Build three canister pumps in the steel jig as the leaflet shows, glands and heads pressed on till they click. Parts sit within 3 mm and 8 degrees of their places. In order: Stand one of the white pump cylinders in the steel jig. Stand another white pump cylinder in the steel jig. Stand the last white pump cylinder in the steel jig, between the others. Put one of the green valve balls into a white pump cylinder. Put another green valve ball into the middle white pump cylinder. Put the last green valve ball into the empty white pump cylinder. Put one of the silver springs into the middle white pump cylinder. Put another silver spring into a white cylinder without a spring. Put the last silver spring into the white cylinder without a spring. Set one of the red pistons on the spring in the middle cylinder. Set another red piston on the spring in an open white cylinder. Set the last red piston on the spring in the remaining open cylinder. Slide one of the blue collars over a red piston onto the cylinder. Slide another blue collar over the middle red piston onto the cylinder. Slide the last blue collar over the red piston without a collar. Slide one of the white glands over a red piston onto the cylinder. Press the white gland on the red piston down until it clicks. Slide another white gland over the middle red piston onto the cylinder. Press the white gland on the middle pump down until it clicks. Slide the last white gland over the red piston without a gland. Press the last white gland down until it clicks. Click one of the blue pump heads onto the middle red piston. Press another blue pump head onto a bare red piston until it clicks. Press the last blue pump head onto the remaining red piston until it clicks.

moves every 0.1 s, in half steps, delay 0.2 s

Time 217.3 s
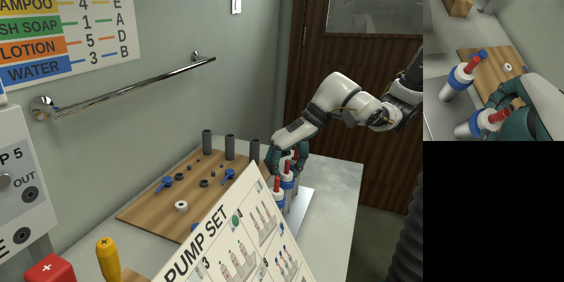C525 R544597406498600500401498488025t515526624i524566625m507566624r490542556l478542551e630576452

R502498499
R502496499
R502494499
hold
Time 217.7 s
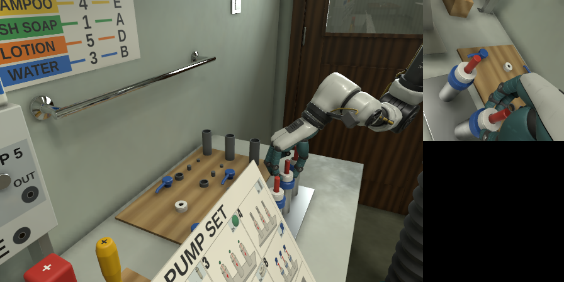C525 R544597406499600500401499488025t515526624i524566625m507566624r490542556l478542551e630576452

hold
hold
hold
Rt502523493i498489497m499490497r500501500
Rt501508498i499496499m500496499
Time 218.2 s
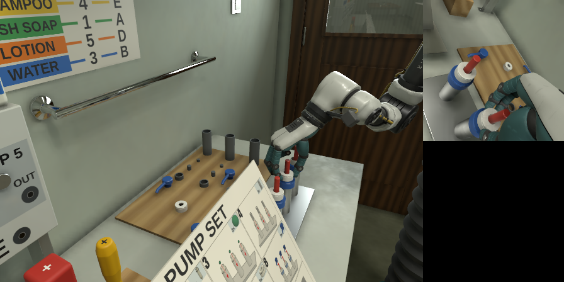C525 R544596406500600500401500488025t515526624i524566625m507566624r490542556l478542551e630576452

Rt500499500i500501500m500501500r500499500
Rt500497500i500503500m501503500r500499500
Rt500496500i500505500m500505500
Rt500486500i500516500m500516500r500499504l500498503
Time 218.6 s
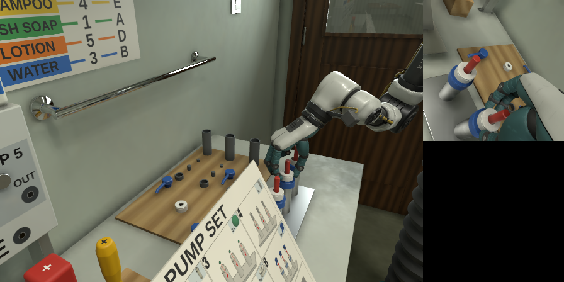C525 R544596406500600500401500488028t515524624i524567625m506567625r490542556l478542551e630576452

Rt500487500i500513500m500514500l500499503
Rt500492500i500508500m500509500r500499508l501498506
Rl501499502
R500498498l501498503
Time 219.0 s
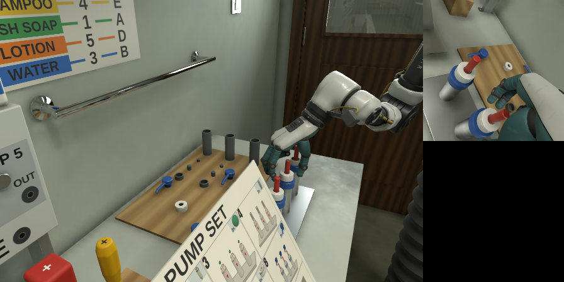C525 R544596406500600500401500488054t515512624i524581625m507581625r490541560l478541553e630576452

R500496498r500500502l501499503
R500486498500498500500
R499470496498494500500r500500501l500500502
R496448493500490500500i499500500l500500501
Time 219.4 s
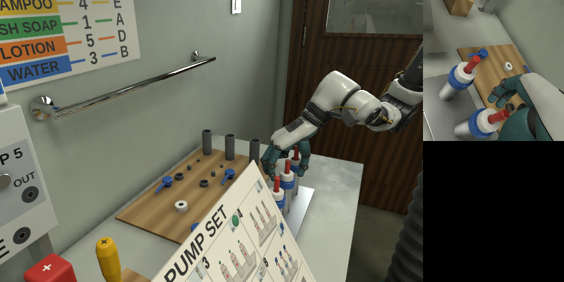C525 R544596406500600500401500488054t515512624i524581625m507582625r490540565l479539558e630576452

R489430487500488500500
R470426472500488500500
R451438457500488500500
R445472449500490500500
